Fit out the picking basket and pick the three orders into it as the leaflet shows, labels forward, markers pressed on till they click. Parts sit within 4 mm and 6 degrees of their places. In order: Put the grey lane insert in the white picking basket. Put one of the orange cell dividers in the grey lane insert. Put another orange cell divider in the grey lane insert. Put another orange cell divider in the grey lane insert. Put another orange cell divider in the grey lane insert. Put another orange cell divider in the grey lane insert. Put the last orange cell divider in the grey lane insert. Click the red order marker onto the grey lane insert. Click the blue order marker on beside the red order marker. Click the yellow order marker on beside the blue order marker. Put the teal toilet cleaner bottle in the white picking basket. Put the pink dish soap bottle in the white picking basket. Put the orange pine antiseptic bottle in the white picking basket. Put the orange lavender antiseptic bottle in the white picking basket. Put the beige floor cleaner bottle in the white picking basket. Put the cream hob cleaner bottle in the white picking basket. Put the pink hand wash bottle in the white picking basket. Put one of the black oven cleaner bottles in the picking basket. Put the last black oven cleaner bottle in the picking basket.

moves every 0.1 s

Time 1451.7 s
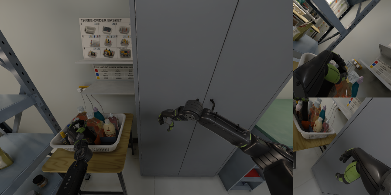C530 R529605348497600507447492585044t515517624i524576626m506576625r490540566l479539559e608584291 L397615365495500600598520505021t516472624i523437625m507433625r490457556l478458551e427632245 E493530

L501502499
hold
L500498499500500501500t501483495i499506498
hold
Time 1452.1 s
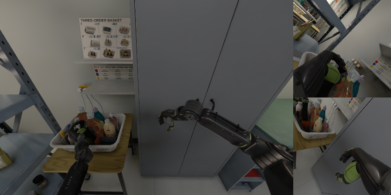C530 R529605349497600507447492585044t515517624i524576626m506576625r490540566l479539559e608584291 L398616365495500600598520505021t516472624i523437625m507433625r490457556l478458551e427632245 E493530

hold
hold
hold
hold
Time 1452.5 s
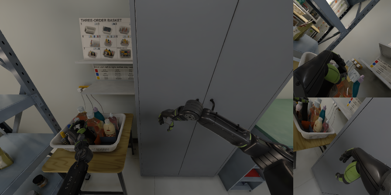C530 R529605349497600507447492585044t515517624i524576626m506576625r490540566l479539559e608584291 L398616365495500600598520505021t515472624i523438625m507433625r490457556l478458551e427632245 E493530

hold
hold
hold
hold
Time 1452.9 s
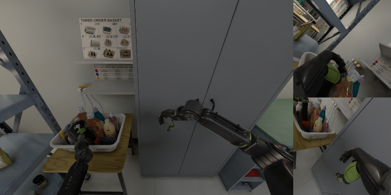C530 R529605349497600507447492585044t515517624i524576626m506576625r490540566l479539559e608584292 L398616365495500600598520505021t515472624i523438625m507433625r490457556l478458551e427632245 E493530

hold
hold
hold
hold
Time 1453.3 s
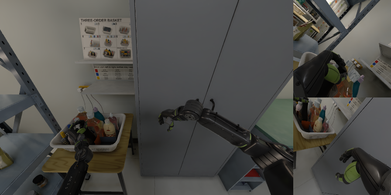C530 R529605349497600507447492585044t515517624i524576626m506576625r490540566l479539559e608584292 L398616365495500600598520505021t515472624i523438625m507433625r490457556l478458551e427632245 E493530

hold
hold
Li499505499m499510496
hold
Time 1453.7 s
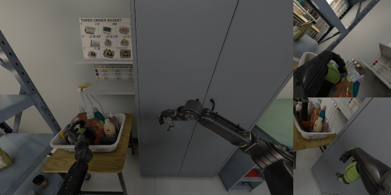C530 R529605349497600507447492585044t515517624i524576626m506576625r490540566l479539559e608584291 L398616365495500600598520505021t515472624i523437625m506433625r490457556l478458551e427632245 E493530

hold
L501498498
L501499498
L500501498
